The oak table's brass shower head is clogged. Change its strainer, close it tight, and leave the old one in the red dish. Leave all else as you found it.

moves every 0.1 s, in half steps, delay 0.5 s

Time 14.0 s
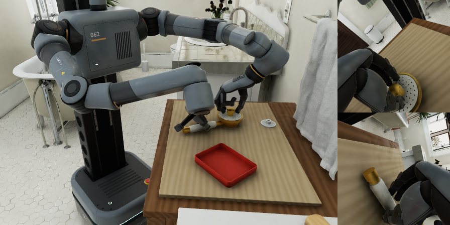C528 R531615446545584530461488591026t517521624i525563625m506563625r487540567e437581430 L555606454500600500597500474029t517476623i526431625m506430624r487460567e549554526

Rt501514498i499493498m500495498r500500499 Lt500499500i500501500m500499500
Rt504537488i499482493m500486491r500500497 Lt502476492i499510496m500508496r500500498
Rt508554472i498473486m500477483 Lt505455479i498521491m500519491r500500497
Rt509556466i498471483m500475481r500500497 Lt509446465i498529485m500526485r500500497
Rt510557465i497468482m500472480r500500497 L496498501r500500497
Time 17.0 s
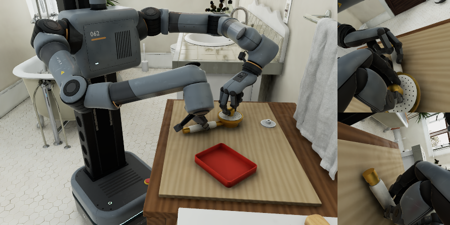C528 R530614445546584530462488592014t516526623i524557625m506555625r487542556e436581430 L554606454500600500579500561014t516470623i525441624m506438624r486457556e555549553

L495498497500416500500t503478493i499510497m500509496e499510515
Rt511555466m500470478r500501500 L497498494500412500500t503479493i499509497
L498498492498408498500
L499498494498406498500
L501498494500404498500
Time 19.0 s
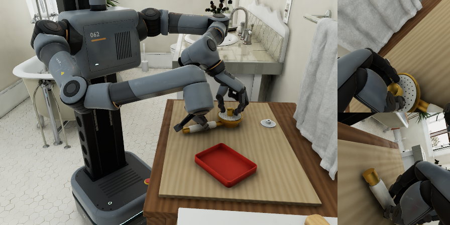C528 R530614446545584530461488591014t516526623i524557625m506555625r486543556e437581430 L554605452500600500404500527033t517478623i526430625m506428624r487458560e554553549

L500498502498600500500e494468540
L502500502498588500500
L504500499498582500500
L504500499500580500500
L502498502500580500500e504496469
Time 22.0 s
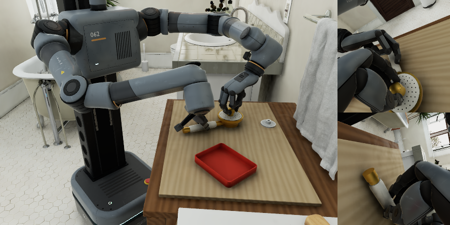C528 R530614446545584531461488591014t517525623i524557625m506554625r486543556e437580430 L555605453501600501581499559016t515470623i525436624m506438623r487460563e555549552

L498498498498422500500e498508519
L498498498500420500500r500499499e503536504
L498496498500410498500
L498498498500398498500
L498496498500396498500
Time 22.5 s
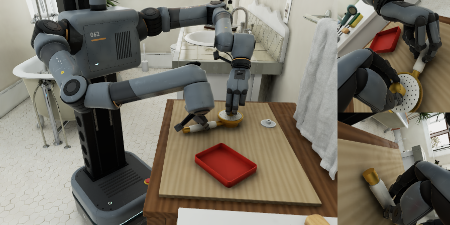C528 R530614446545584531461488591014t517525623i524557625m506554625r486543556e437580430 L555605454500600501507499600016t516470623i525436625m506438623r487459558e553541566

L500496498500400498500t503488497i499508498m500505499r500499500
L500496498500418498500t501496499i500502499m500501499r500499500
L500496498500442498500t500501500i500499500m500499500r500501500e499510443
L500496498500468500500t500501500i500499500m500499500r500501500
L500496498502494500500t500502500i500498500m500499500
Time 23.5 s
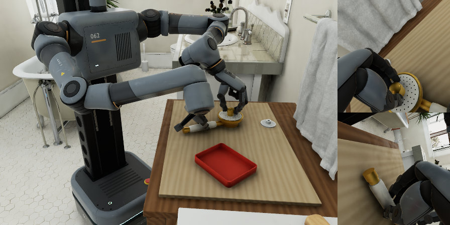C528 R530614446545584531461488591014t517525623i524557625m506554625r486543556e437581430 L555605454499600500403500526021t515472623i525434625m506436624r487458557e554553549

L500502502500602500500r500501505
L500502502498594500500r500500504e493470528
L502500502498584500500
L502498500500580500500
L502500500500580500500
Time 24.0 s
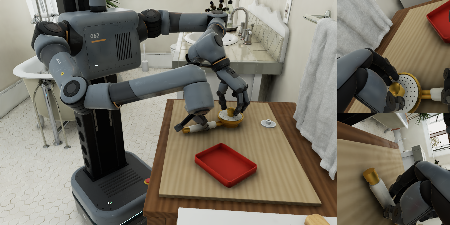C528 R530614446545584530461488591014t517525623i524557625m506554625r486543556e437580430 L555604454500600501437499578033t516478623i526428625m506428624r487459562e554548564

L502502500500582500500e506504460
L502500500500590502500
L500498498500600500500
L498502498500606500500
L500502500502606500500e492524398
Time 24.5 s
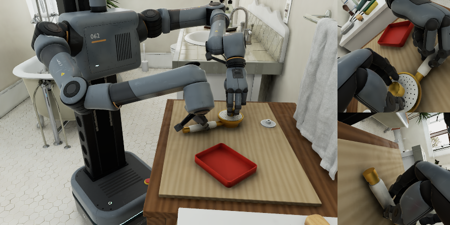C528 R530614446545584530461488591014t517525623i524557625m506554625r486543556e437581430 L555605454500600500515500599033t516478623i526428625m506428625r487460566e554544565

L502502500502606500500
Rt510555467 L502502500502604500500t501498500i500503500m500503500
L500502500502584498500t501495500i499506500m500506500
L500500500504562497500
L502500500504536497500i499506500m500506500
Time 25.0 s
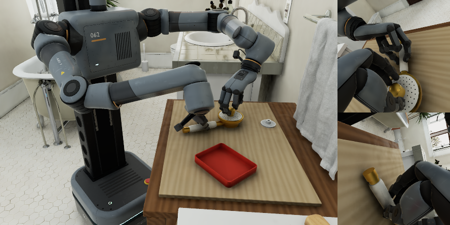C528 R530614446546584530461488591014t517525623i524557625m506554625r486543556e437580430 L555605454500600499586501551033t516478623i526429625m506428625r487460566e554551545

Lt500502500i499506500m500506500
L500502500i499506500m500506500
Li500502499m500506499
L502502502500498500500t500493499i500504498m500503498e501492506
L502502502500480500500t501485497i499507497m500505497r500500497
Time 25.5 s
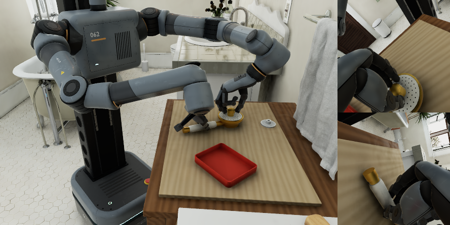C528 R530614446546584530461488591014t517525623i524557625m506554625r486543556e437580430 L555605454499600500597501477024t517475623i525434625m506434625r487460566e548553525

L502500500500456500500t502479495i499510497m500508496
L500500500500430500500t502481495m500509496r500500497
Re500500498 L500500500500408500500i499511497m500510496r500500497e526492591
L500498500500398500500r500500497
L502498500500394500500r500500497
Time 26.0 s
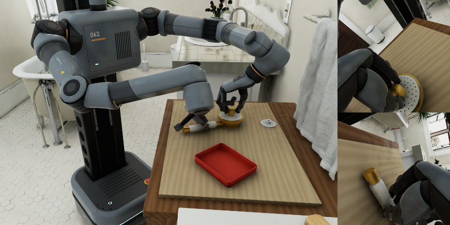C528 R530614446546584530461488591014t517525623i524557625m506554625r486543556e437580430 L555605453500600500597500476019t517475623i525439624m506439625r487460566e549552526

L502500498498394500500e507472597
L502500500498394500500t503482495r500499497
L502500500498402500500
L504500499498412500500
L502500500498418500500r500499498
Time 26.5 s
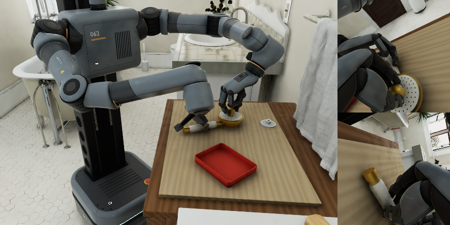C528 R530614446546584530461488591014t517525623i524557625m506554625r486543556e437580430 L555605453500600501587499550017t516473623i525440625m506439625r487459561e554550549

L502500500498420498500
L500498500500420498500e500524512
L502498500500412500500e504542497
L504500499498402500500
L502498498498396500500
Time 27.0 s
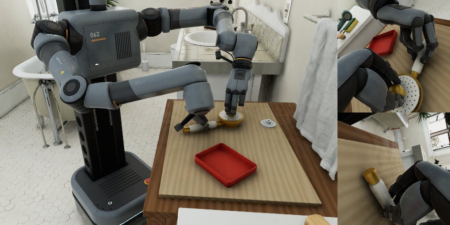C528 R531614446546584530461488591014t517525623i524557625m506554625r486543556e437580430 L555605453500600501515499599017t516473623i525440625m506439624r487458558e553543565

L502498498500394500500t503483495i499509497m500508496
L502498500500412500500t501492499i500504499m500504499
L502498500500434498500t500501500i500499500m500499500
L500498500500460500500
L498500500502484500500t500501500i500498500m500498500
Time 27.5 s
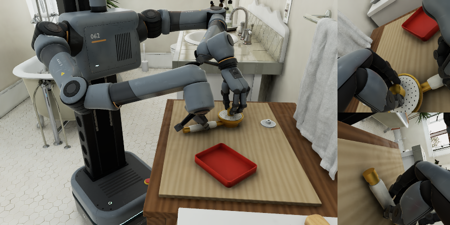C528 R531614446546584531461488591014t517525623i524557625m506554625r486543556e437581430 L555605453499600500437499577017t517473623i525440625m506440624r486458556e554551561

L498500500502512500500t500502500i500497500m500498500
L498500500500538500500t500503500i500496500m500497500
L498502500500566500500t500505500i501491500m500491500r500501504e501476559
L498502502500588500500t500503500m500492500r500502506
L498500502500600500500t501500500r500502508
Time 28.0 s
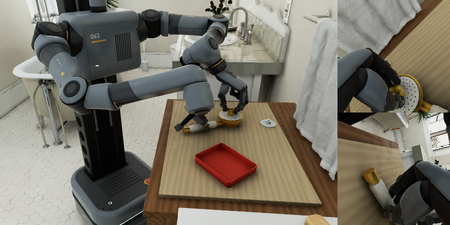C528 R530614446546584531461488591014t517525623i524557625m506554625r486543556e437581430 L556604453500600499403500526021t516475624i525439625m506438625r486458556e554555548

L498502502500606500500t500499500
L500498500500600500500t500499500r500500504e494468534
L500498500500588500500
L502500500500582500500
L502502500500582502500r500500501
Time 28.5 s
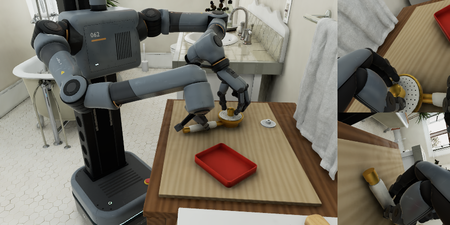C528 R530614446546584531461488591014t517525623i524557625m506554625r486543556e437580430 L555605453500600501430500572034t516479624i526429625m506429625r487459561e554550563

L502498500500584502500
L502498500500590500500
L500500500500598500500
L500502500500604500500
L500500500500606502500e493524403
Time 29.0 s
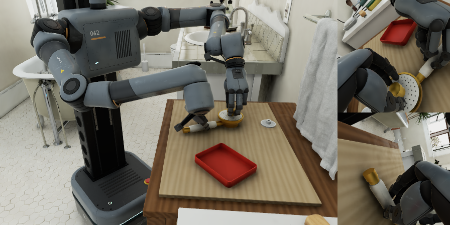C528 R530614446546584530461488591014t517525623i524557625m506554625r486543556e437579430 L555605454501600501509499600034t517478624i526428625m506428625r487460566e554545565

L500500498502606500500
L500500498502606500500t500499500i500501500m500501500e476500389
L500500500502592500500t500494500i499506500m500506500
L500500500502570498500
L500502500504544497500t500495500i499506500m500506500
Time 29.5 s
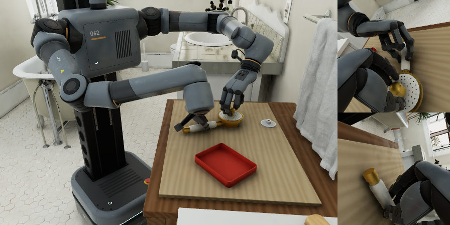C528 R530614446546584530461488591014t517525623i524557625m506554625r486543556e437580430 L556605454500600499583500556034t517478624i526428625m506428625r487460567e554552546

L502500500504518497500t500495500i499506500m500506500
Rt510555467i497465479 Lt500501500i499506500m500506500
Li500501499m500506499
Lt501493498i500504498m500503498
L502502502500486500500t501484496i499507498m500505497r500500497
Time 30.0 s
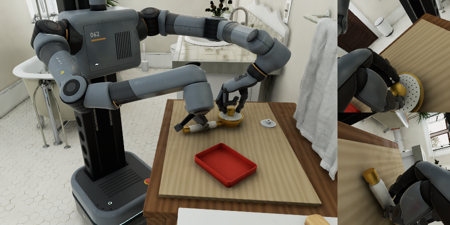C528 R530614446546584531461488591014t517525623i524557625m506554625r486543556e437580430 L555605453499600499598501478024t517474624i525434625m506433625r487460567e548553525

L502502502500464500500t502479494i499511497m500509496e514492532
L502500502500438500500t502483495i499510497m500509496r500500497
L502500500500414500500t503482495i499510497m500510496r500500497
L502500500500398500500t503481494i499511496r500500497
L502498500500394500500r500500497e518480604
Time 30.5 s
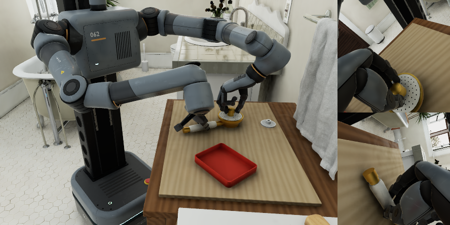C528 R530614446546584531461488591014t517525623i524557625m506554625r486543556e437580430 L555605453500600500597500475019t517473624i525437625m506438625r487460567e549553525

L502498500498394500500r500500497
L502500500498394500500
L500500502498400498500r500499498
L502500502498410498500
L502500500498416500500
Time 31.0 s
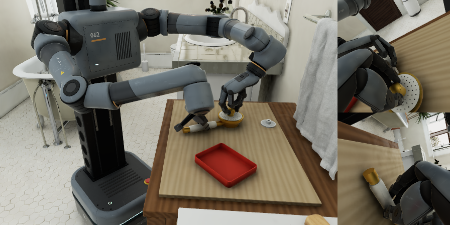C528 R530614446546584530461488591014t517525623i524557625m506554625r486543556e437580430 L556605453500600501589499545017t516471623i525437625m506438625r487460561e554550547

L500498500498420500500r500499498
L500498500498420500500e499518515
L500498500498414500500e503540504
L500498500498404500500
L502498498498398500500
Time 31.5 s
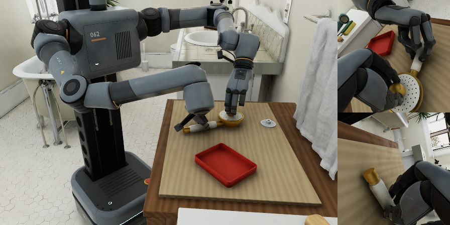C528 R531614446546584530461488591014t517525623i524557625m506554625r486543556e437580430 L556605453500600501520499598017t516470623i525437625m506438625r487459558e554543565

L502498498500396500500
L502498498500404500500t502490497i499506498m500505498e503520424
L502498500500424498500t500499500i500501500m500501500
L500496500500452498500t500501500i500499500m500499500
L500498498502478500500i500498500m500498500
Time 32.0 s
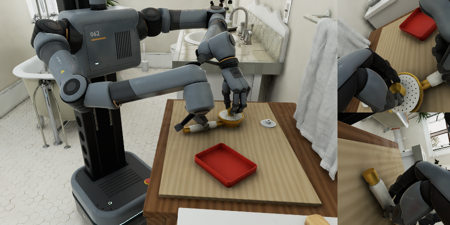C528 R531614446546584530461488591014t517525623i524557625m506554625r486543556e437580430 L556605454500600500441499581016t516471623i525437624m506438624r487458556e554550562

L498500498502504502500t501501500i500497500m500497500
L498500498500530500500t501501500i500497500m500497500
L498500500500556500500t501506500i501494500m500492500r500501503
L500502502502582500500t500505500r500502506e501476567
L498500502500600500500t500503500i500496500r500501508
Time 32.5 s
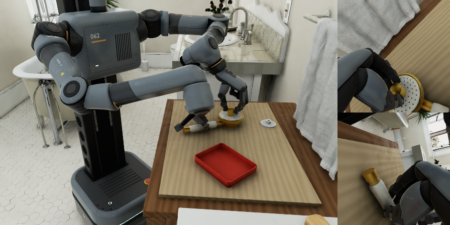C528 R531614446546584531461488591014t517525623i524557625m506554625r486543556e437581430 L556604453501600499403501526020t516474624i525436625m506437625r487458556e554554549

L498500502500606502500m500499500
L498500502500602502500r500500504e494472542
L502498500498590500500e495464517
L502500500498584500500
L502500500500582500500r500500501
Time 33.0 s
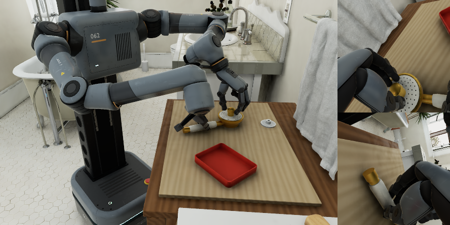C528 R531614446546584531461488591014t517525623i524557625m506554625r486543556e437581430 L556605453501600501427500568033t517478624i526430625m506429625r487460561e554550562

L502498500500582500500
L502500500500588500500
L500500500500596502500
L500500498500604502500
L500500498500606500500
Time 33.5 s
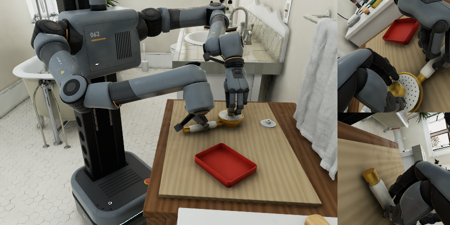C528 R530614446546584530461488591014t517525623i524557625m506554625r486543556e437580430 L555605454501600501505499600034t517479624i526429625m506428625r487460566e554544565

L500502500502606500500e487520394
L500502500502604500500e479502392
Re500502502 L500500498502596500500t500495500i500504500m500505500
L500500500502578498500t500494500i500505500e475498423
L502502500504554497500i500505500m500505500
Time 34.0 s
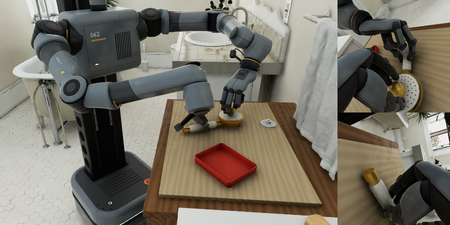C528 R530614446546584530461488591014t517525623i524557625m506554625r486543556e436580430 L556604454500600499580500560034t517479624i526429625m506428625r487460567e554552548

Lt500495500i500505500m500505500
L500502500502506498500t500496500i500505500m500505500
Lt500495500i500503500m500506500
Lt501495498m500503498
Lt501488496i500506498m500505497r500500497
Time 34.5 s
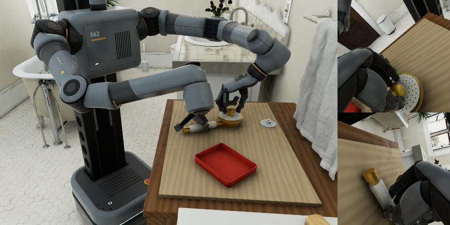C528 R530614446546584531461488591014t517525623i524557625m506554625r486543556e437580430 L556604453499600499598501481025t517474624i525433625m506433625r487460567e549552525

Lt502485495i499507497m500507496
L502500502500482500500t501487497r500500497
Rt509555468i497465478m500470477 L500498502500460500500t501488497r500500497
L500498502500432500500t502487496r500500497e524494560
L500498500500410500500t502485495i499508498m500508497r500500497
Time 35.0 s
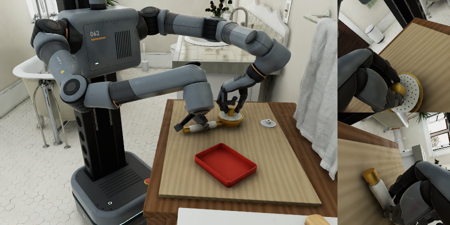C528 R530614446546584530461488591014t517525623i524557625m506554625r486543556e437580430 L556604453500600500597500475018t517471623i525436625m506436625r487460566e548552524

L500498500498398500500t503483495i499509498r500500497
L500498500498394500500m500509497e517478607
L500498500498394500500r500499498
L500498500498394500500r500499498
L500498500498402500500
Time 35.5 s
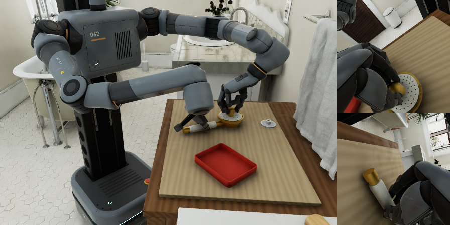C528 R530614446546584531461488591014t516525623i524556625m506554625r486543556e437580430 L556605453501600501598499521017t516469623i525436624m506437624r487460561e552552537

L500498500498410500500e493464548
L500498498498416500500i499510497r500499499
L500498498498420500500e496496521
L498498498498420500500e500534512
L500498498498414500500
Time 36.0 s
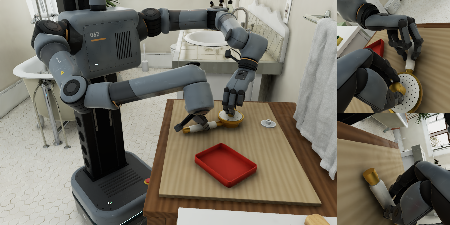C528 R530614446546584530461488591014t516525623i524556625m506554625r486543556e437580430 L556605454500600501539499592016t517469623i525436625m506437624r487459557e554545561

L502498498498402500500
L502498498500396498500
L502498498500396500500t501483495i499509497m500507497r500499500
L502496498500408500500t500492498i500504499m500503499
L502496498500428498500t500499500i500499500m500499500r500501500
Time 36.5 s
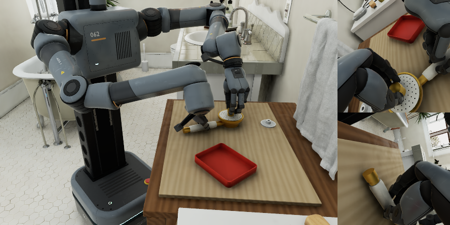C528 R531614446546584530461488591014t516525623i524556625m506554625r486543556e437580430 L555605454499600501464499593016t517469623i525436625m506437624r486458556e554547566

L502498498500456498500t501501500m500499500r500501500
L502498500500482500500t501501500i500498500m500498500
L500498500502510502500t501501500i500498500m500498500
L498500500502536500500t501502499i500496500m500497500
L498500500500562500500t500505499i501494500m500494500r500501504
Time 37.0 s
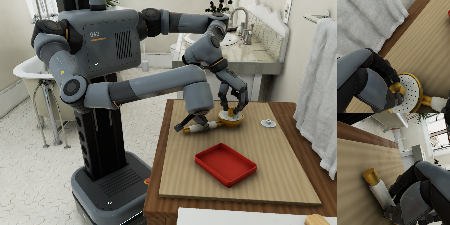C528 R531614446546584531461488591014t516525623i524556625m506554625r486543556e437580430 L555605453500600500406500533018t516471624i525436624m506437625r486457556e554554551

Re500500498 L500502502500586500500m500494500r500501505e500472571
L500500502500600500500r500501505
L498500502500606502500r500501506
L498500500500600502500t500500501e493468538
Re500500500 L500500500498590500500r500500504
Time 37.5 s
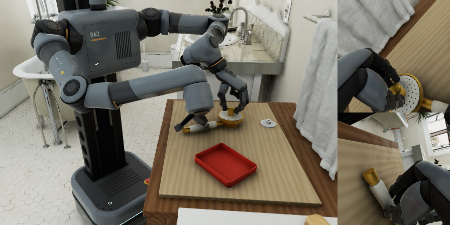C528 R531614446546584531461488591014t516525623i524556625m506554625r486543556e437580430 L555604453500600500413500549027t517475623i526431625m506433624r487458557e555553555

L502498500500584500500
L504498499500582500500
L500502500500584502500
L502500500500588502500
L500500500500598500500
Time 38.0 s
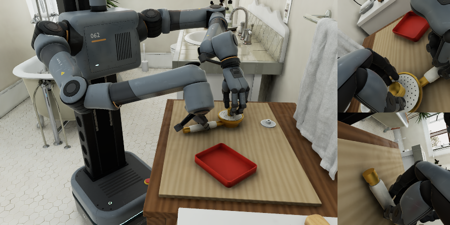C528 R530614446546584530461488591014t516525623i524556625m506554625r486543556e436581430 L555605454500600501485499599033t517478624i526428625m506428625r487460566e553545567

L500500498500604500500
L500500498500606500500
L500500500502606500500e487516391
L502502500502606500500e478498386
L502500498502594500500t500494500i500505500m500505500
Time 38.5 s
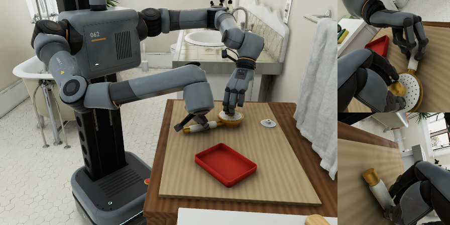C528 R530614446546584530461488591014t516525623i524556625m506554625r486543556e436580430 L556604454501600500561499579033t517478624i526428625m506428625r487460567e555548557

L502500500502574498500
Rt511555468i497464478 L500500502504546497500t500494500i500505500m500505500
L500500502504520497500t500495500i500505500m500505500
Lt500495500i500505500m500505500
Lt500500499i500505500m500501500
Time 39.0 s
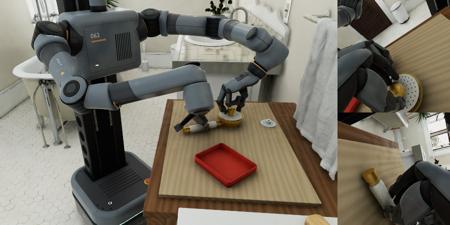C528 R530614446546584531461488591014t516525623i524556625m506554625r486543556e436581430 L556604453499600499600501496031t517477624i526429625m506430625r487460567e551552530

Lt500494498i500502499m500502499
L502502500500488500500t501487496i500504498m500506497r500500497
L502500500500468500500t502481494i499507497m500508496
L500500500500440500500t502486496i500506498m500507497r500500497
L500498500500414500500r500500497e527494584
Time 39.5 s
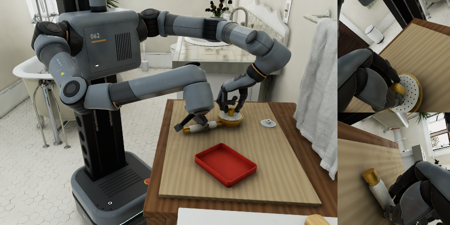C528 R530614446546584530461488591014t516525623i524556625m506554625r486543556e437581430 L556604454500600500597500474019t517471624i525436625m506435625r487460567e548552525

L498498500498400500500t502485496i499507499m500507498r500500497
L498498500498396500500t502483495i499508498m500508497r500500497
L498498500498394500500t502481494i499509497m500509496r500500497e510470602
L498498498498394500500t502482494
L500498498498400500500m500509497r500499497
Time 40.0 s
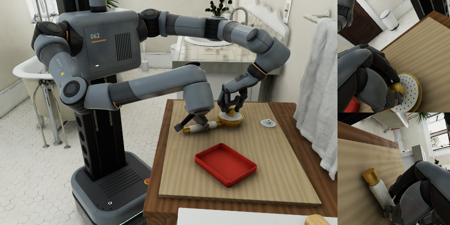C528 R530614446546584530461488591014t517525623i524556625m506554625r486543556e437581430 L556604454500600501599500516017t517469623i525436624m506436624r487459563e552552536

L500498498498410500500
L500498498498418500500
L500498498498420500500r500499499
L500498498498420500500e499518516
L500498498500416500500e504542501
